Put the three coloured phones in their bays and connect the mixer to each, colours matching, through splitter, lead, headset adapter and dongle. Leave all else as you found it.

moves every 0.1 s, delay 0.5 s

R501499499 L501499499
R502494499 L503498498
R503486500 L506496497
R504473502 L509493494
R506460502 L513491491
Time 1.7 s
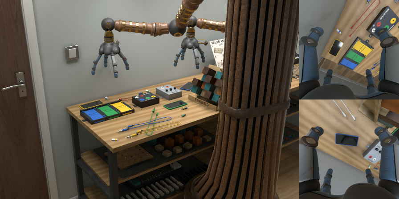C523 R568689852500600500408500462195t500390679i609500679m500609679r391500679e670626828 L438679783500600500592500538196t500610679i610500679m500390679r390500679e542616790

R507451503e500484519 L516489490
R506447503e503470533 L517489490
R508447504e507457542 L517489490
R513449504e512449544 L517488491e511496505
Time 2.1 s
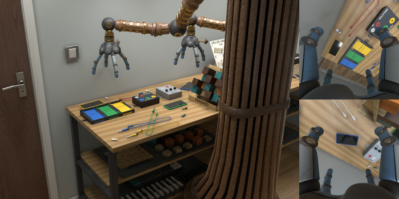C523 R569685852500600500408500462195t500390679i609500679m500609679r391500679e670625829 L439679782500600500592500538196t500610679i610500679m500390679r390500679e543616790

R522455504e522448540 L517487493e511488513
R532462503e532448534 L517486496e511483519
R542468502e542448528 L518485499e511480521
R548473502e548450521 L519484500e512478521
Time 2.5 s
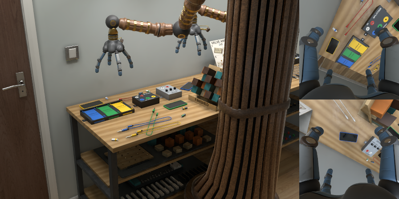C523 R571663853500600501408500462195t500390679i609500679m500609679r391500679e672618837 L446674778500600500592500538196t500610679i610500679m500390679r390500679e548618790

R551475502e550451514 L518484500e512476520
R551475502e550459505 L517485500e512481516
R551475502e549473496 L517486500e513483514
R550476501e547484490 L517486499e512480515
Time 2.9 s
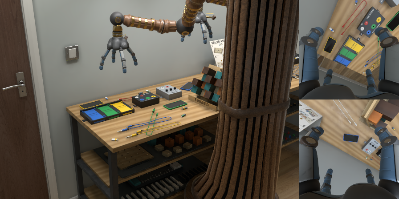C523 R581645855500600501408500462195t500390679i609500679m500609679r391500679e682596854 L453669776500600500592500538196t500610679i610500679m500390679r390500679e553614794

R550476502e548472490 L517485499e512481513
R551477502e549463488 L516485500e513488508
R551480502e549472482 L516486500e513487508
R552484501e548485475 L515487499e511479513
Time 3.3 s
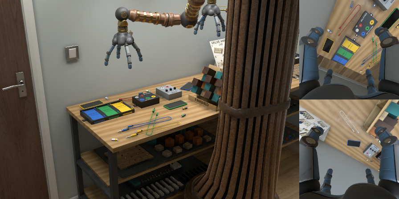C523 R603634856499600501408500462195t500390679i609500679m500609679r391500679e704576860 L461662776500600500592500538196t500610679i610500679m500390679r390500679e559606802

R553488502e547491469 L512490500e509479512
R554492502e546493465 L508493499e506489506
R554493501e544494462 L504496499
R553493501e541493460
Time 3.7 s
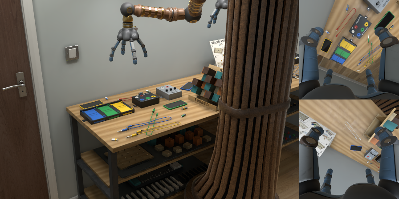C523 R626624857499600501408500462195t500390679i609500679m500609679r391500679e727564854 L468656776500600500592500538196t500610679i610500679m500390679r390500679e566598807

R553493502e538492458
R553493502e535492457
R553493501e530492457
R553493501e526492457
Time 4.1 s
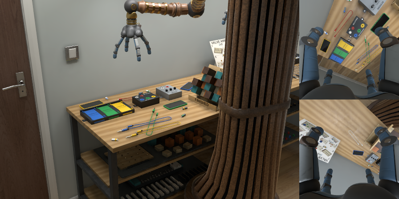C523 R650619858499600500408499462195t500390679i609500679m500609679r391500679e749559840 L473652777500600500592500538196t500610679i610500679m500390679r390500679e570591811

R552493502e524492457
R549494501
R539495500
R527496500
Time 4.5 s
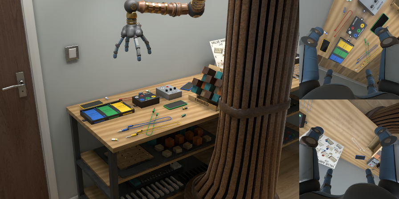C523 R674617859499600500408499461195t500390679i609500679m500609679r391500679e768556819 L473652777500600500592500538196t500610679i610500679m500390679r390500679e570591811

R514497500
R504498500
R500499499
hold
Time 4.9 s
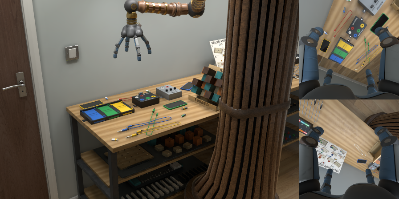C523 R697614860499600500408499462195t500390679i609500679m500609679r391500679e779553798 L473652777500600500592500538196t500610679i610500679m500390679r390500679e570591811

hold
hold
hold
R499498497 L499499497
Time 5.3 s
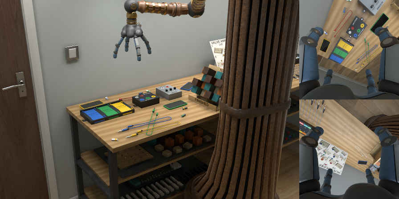C523 R702613860500600500408500462195t500390679i609500679m500609679r391500679e781553792 L473652777500600500592500538196t500610679i610500679m500390679r390500679e570591811

R498498496
L499500497
hold
hold
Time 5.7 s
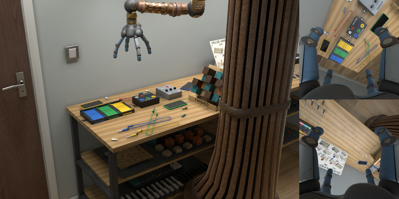C523 R703613860500600500408500462195t500390679i609500679m500609679r391500679e781553792 L473652777500600500592500538196t500610679i610500679m500390679r390500679e570591811

hold
B494504506
B483512516
B470521526
